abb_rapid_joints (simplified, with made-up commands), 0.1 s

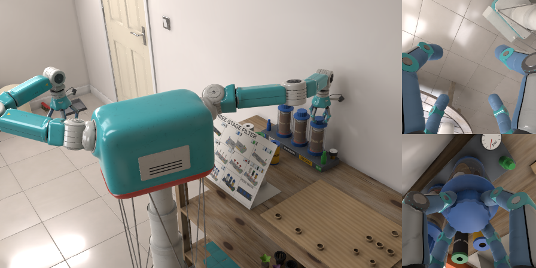R joints 114 137 -131 64 -81 80 21, 69 -814 224, 0 0 -100, -27 96 0, 42, tips 0 -27 122, 27 0 122, 0 28 122, -28 0 123. L joints 76 79 -53 125 -73 98 -31, 355 294 347, 0 0 -100, -9 -100 0, 80, tips 0 46 123, 47 0 123, 0 -47 123, -46 0 123. Torso joints 581. Base. Camera -1408 338 1259, 80 -30 -52, -38 -92 -5
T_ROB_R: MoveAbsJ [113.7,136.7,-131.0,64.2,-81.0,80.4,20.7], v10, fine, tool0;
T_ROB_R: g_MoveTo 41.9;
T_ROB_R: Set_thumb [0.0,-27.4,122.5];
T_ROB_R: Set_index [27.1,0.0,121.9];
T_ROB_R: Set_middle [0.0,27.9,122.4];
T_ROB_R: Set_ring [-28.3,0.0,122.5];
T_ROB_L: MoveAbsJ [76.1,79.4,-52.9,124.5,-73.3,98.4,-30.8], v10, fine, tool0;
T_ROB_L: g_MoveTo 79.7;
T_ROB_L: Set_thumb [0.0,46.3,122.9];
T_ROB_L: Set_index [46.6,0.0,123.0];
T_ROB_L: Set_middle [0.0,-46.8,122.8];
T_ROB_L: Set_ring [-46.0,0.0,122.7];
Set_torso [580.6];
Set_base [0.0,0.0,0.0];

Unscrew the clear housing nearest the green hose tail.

T_ROB_R: MoveAbsJ [113.3,136.9,-130.6,64.8,-81.0,80.5,20.5], v30, fine, tool0;
T_ROB_R: g_MoveTo 44.7;
T_ROB_R: Set_thumb [0.0,-29.4,122.5];
T_ROB_R: Set_index [29.1,0.0,121.9];
T_ROB_R: Set_middle [0.0,29.9,122.4];
T_ROB_R: Set_ring [-30.3,0.0,122.5];
T_ROB_L: MoveAbsJ [76.0,79.5,-52.9,124.5,-73.3,98.3,-30.9], v10, fine, tool0;
T_ROB_L: Set_thumb [0.0,45.7,122.9];
T_ROB_L: Set_index [47.0,0.0,123.0];
T_ROB_L: Set_middle [0.0,-47.1,122.8];
T_ROB_L: Set_ring [-45.6,0.0,122.7];
